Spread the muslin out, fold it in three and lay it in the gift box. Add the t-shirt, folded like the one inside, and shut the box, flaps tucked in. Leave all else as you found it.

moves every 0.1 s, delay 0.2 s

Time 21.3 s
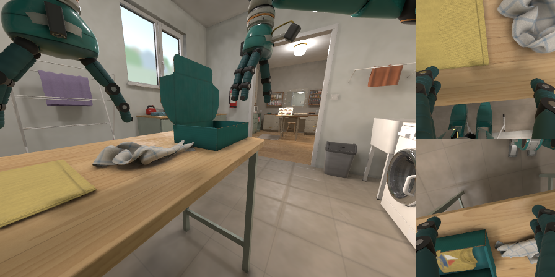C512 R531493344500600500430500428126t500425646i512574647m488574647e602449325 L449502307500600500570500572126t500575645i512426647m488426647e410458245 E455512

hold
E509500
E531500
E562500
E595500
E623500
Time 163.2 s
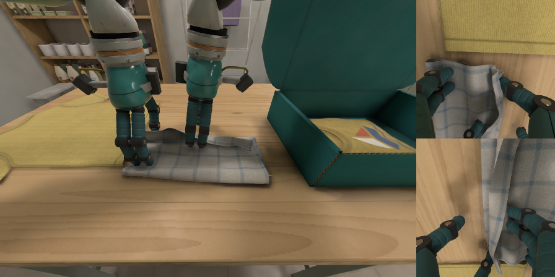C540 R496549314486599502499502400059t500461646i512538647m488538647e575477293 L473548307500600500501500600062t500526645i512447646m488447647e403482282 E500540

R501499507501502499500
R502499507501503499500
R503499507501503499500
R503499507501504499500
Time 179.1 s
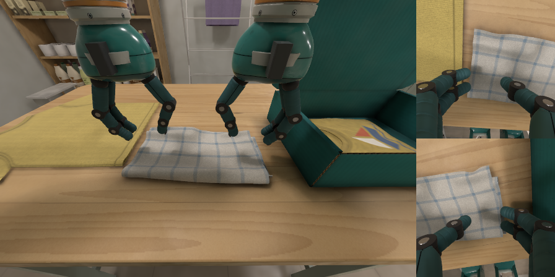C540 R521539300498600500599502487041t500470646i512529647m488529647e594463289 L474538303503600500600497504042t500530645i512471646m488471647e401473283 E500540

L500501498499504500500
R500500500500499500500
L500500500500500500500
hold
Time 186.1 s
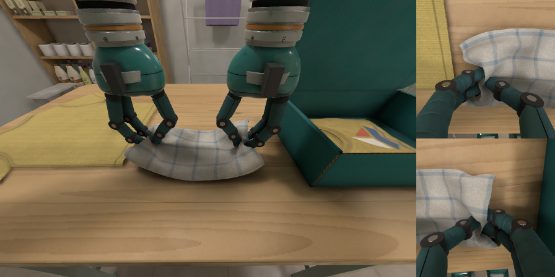C540 R520543299499600500600501496000t500484644i512499646m488501645e592466289 L477542302501600500600499495000t500508643i512494649m488487644e404476284 E500540

R500495501500499499500 L500495499499499501500
R500496501 L501497499500499500500
R500498501500499500500 L501498500
L500499500
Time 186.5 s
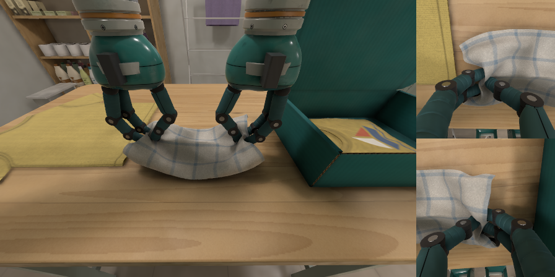C540 R519541300500600500600500498000t500484644i512499646m488501645e591465290 L477540302500600499600500497000t500507643i512494649m488487644e404474284 E500540

hold
R500500500
hold
L500500500
R500496500 L500496500
R500491500 L500491500
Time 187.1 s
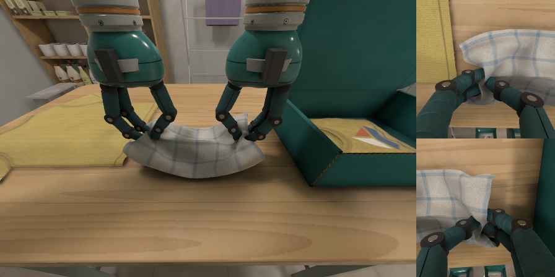C540 R519541300500600500600500498000t500484644i512499646m488501645e591465290 L477539302500600500600500498000t500507643i512494649m488487644e404474284 E500540

R500486500e500488500 L500486499501499500500
R500484500501500500500 L500484499
R500482500 L500482500501500500500
R501482500501499500500 L500482500501500500500
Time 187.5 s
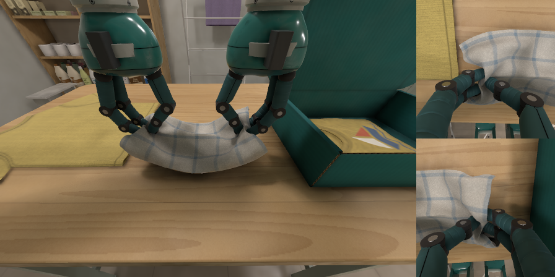C540 R519537300500600500600500498000t500484644i512499646m488501645e591462290 L477536301501600500600499498000t500507643i512494649m488487644e404472284 E500540

R501482501 L500482500
R500482500 L500482499
R500482500501500499500 L501482499501500500500
R500482500 L500482499e500486500
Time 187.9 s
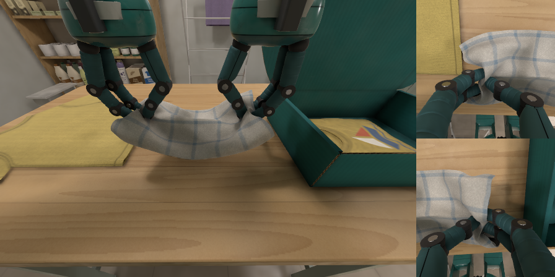C540 R520528300500600502600500499000t500484644i512499646m488501645e592457289 L477527301500600502600500499000t500507643i512494649m488487644e403468285 E500540

R500481500501500500500 L500482500501499500500
R500482500 L500482500501499500500
R500482501501499500500 L500482499
R500483501 L500482500501500500500
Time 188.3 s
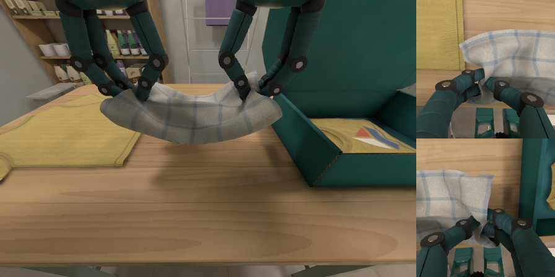C540 R520520300500600503600500499000t500484644i512499646m488501645e593453288 L477519301500600504600500499000t500507643i512494649m488487644e403463285 E500540

R501487500 L500487500
R500492500501500500500 L500492500
R500496500
L500499500
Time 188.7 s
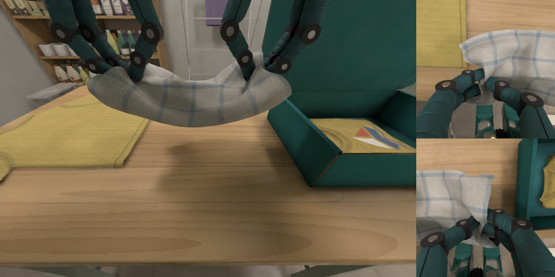C540 R520514301500600505600500500000t500484644i512499646m488501645e593449288 L477512301500600505600500499000t500507643i512494649m488487644e403459284 E500540

hold
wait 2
B500498500
B500495500
B500490500
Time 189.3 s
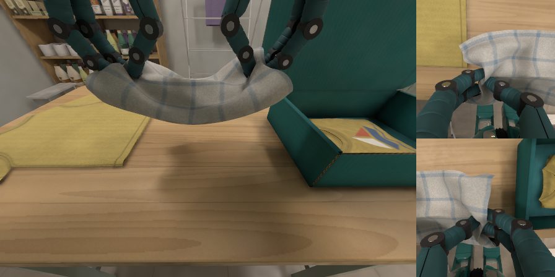C540 R520513301500600505600500500000t500484644i512499646m488501645e593448288 L477512301500600505600500499000t500507643i512494649m488487644e403458284 E500540

B500485500
B500480500
B500476500
B500472500
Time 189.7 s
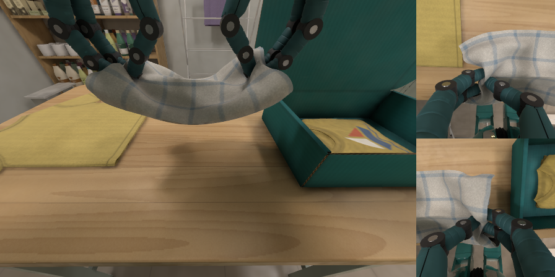C540 R520513301501600505600499500000t500484644i512499646m488501645e592448288 L477512301500600505600500499000t500507643i512494649m488487644e402458284 E500540

B500469500
B499466499
B499464499
B500464500
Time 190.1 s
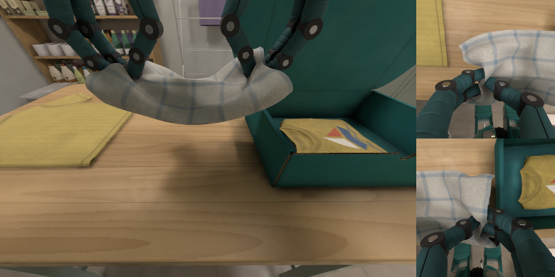C540 R520513301501600505600499500000t500484644i512499646m488501645e593448288 L477512301500600505600500499000t500507643i512494649m488487644e403458284 E500540

B500464500
B500464500
B500465500
B500467500
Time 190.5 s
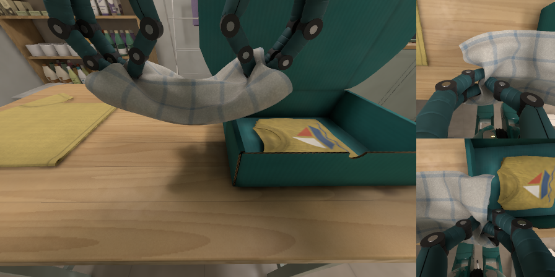C540 R520513301500600505600500500000t500484644i512499646m488501645e593448288 L477512301500600505600500499000t500507643i512494649m488487644e403458284 E500540

B499470499
B499474499
R499500500 B500478500
B500482500
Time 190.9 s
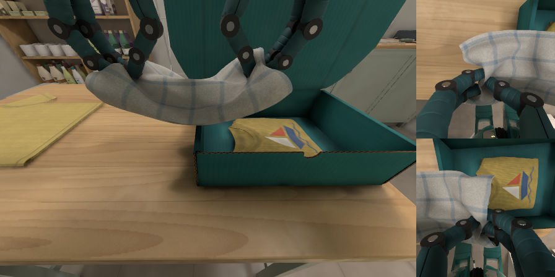C540 R520513301500600505600500500000t500484644i512499646m488501645e591448288 L477512301500600505600500499000t500507643i512494649m488487644e402458284 E500540

B500486500
B500491500
hold
hold
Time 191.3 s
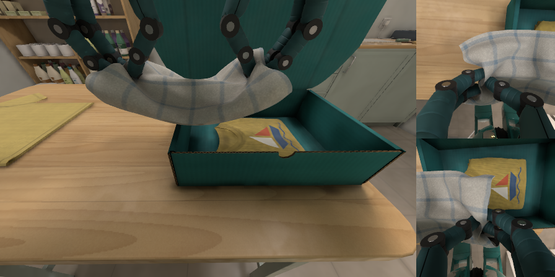C540 R520513301500600505600500500000t500484644i512499646m488501645e592448287 L477512301500600505600500499000t500507643i512494649m488487644e403458284 E500540

B500499500
B500498500
B500496500
B500495500
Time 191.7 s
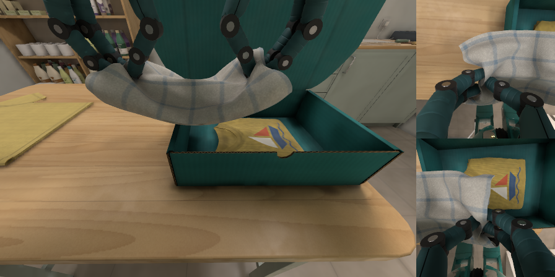C540 R520513301501600505600499500000t500484644i512499646m488501645e593448287 L477512301500600505600500499000t500507643i512494649m488487644e404458284 E500540

B500495500
B500494500
B500493500
B500493500
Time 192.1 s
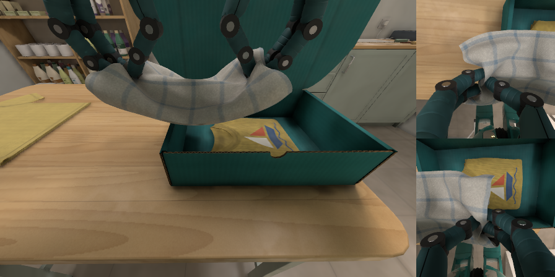C540 R520513301500600505600500500000t500484644i512499646m488501645e593448288 L477512301500600505600500499000t500507643i512494649m488487644e403458284 E500540

B500492500
B500491500
B500491500
B500491500
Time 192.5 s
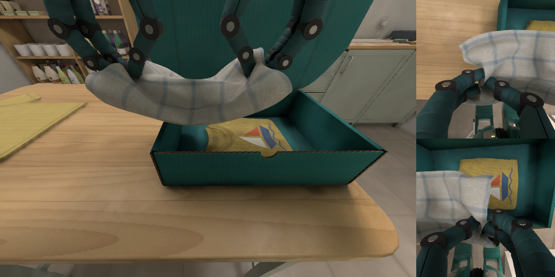C540 R520513301500600505600500500000t500484644i512499646m488501645e593448288 L477512301500600505600500499000t500507643i512494649m488487644e403458284 E500540

B500490500
B500490500
B500489500
B500489499
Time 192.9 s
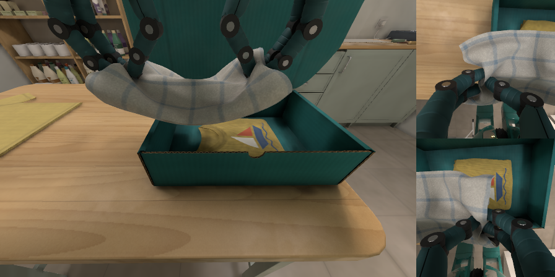C540 R520513301500600505600500500000t500484644i512499646m488501645e593448288 L477512301500600505600500499000t500507643i512494649m488487644e403458284 E500540

B500489499
B500490500
B500490500
B499489500
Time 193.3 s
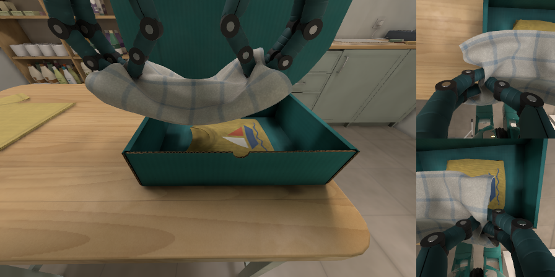C540 R520513301500600505600500500000t500484644i512499646m488501645e592448288 L477512301500600505600500499000t500507643i512494649m488487644e403458284 E500540

B499489500
B500490500
B500491500
B500491500
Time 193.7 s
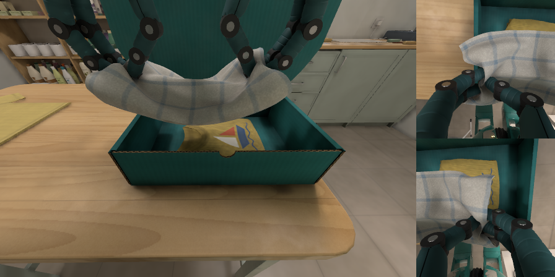C540 R520513301500600505600500500000t500484644i512499646m488501645e592448288 L477512301500600505600500499000t500507643i512494649m488487644e403458285 E500540

B500492500
B500492500
B500493500
B500494500
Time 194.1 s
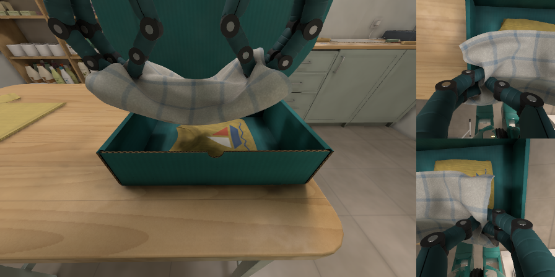C540 R520513301500600505600500500000t500484644i512499646m488501645e593448288 L477512301500600505600500499000t500507643i512494649m488487644e403458284 E500540

B500494500
B500495500
B500496500
B500497500
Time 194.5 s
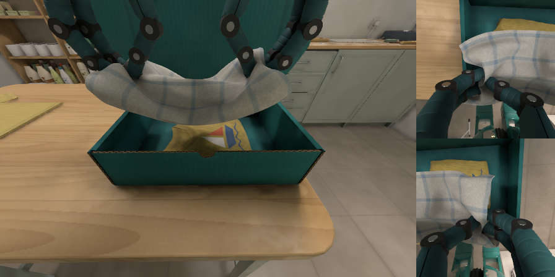C540 R520513301500600505600500500000t500484644i512499646m488501645e593448288 L477512301500600505600500499000t500507643i512494649m488487644e403458284 E500540

hold
B500499500
hold
hold
hold
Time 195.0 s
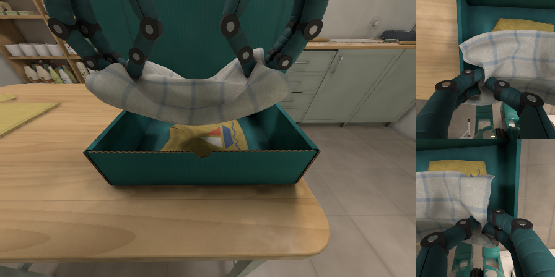C540 R520513301500600505600500500000t500484644i512499646m488501645e593448288 L477512301500600505600500499000t500507643i512494649m488487644e403458284 E500540

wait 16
R501502503 L501502503
R502504506501500499500 L502504506501500501500
R503506509501500498500 L502506509501500502500
R503507511501500498500 L503507511501499503500
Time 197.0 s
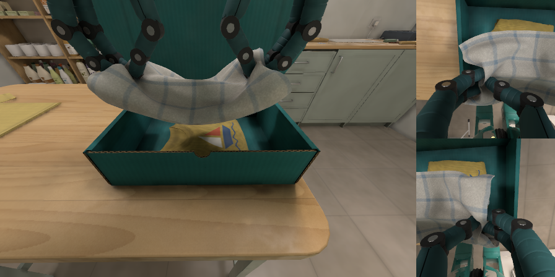C540 R520513301500600505600500500000t500484644i512499646m488501645e593448288 L477512302500600505600500499000t500507643i512494649m488487644e404458285 E500540

R503509511501500498500 L503509511501499503500
R503511511501500497500 L503511509501500503500
R502513508501500497500 L501512507501500503500
R501514506500500497500 L501514506501500503500
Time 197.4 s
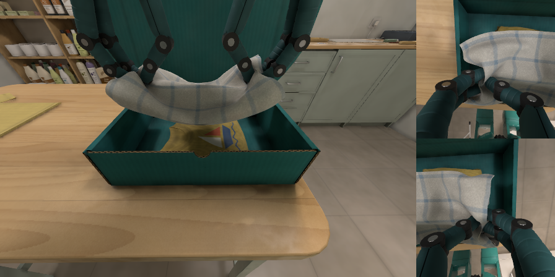C540 R521517306504600507600496500000t500484644i512499646m488501645e592450288 L478516306496600506600504500000t500507643i512494649m488487644e407460287 E500540

R500514505500500497500 L501515505501500502500
R500514504500500497500 L500515504500500502500
R500515503 L500515503500500503500
R501515503501500498500 L501515502500500503500
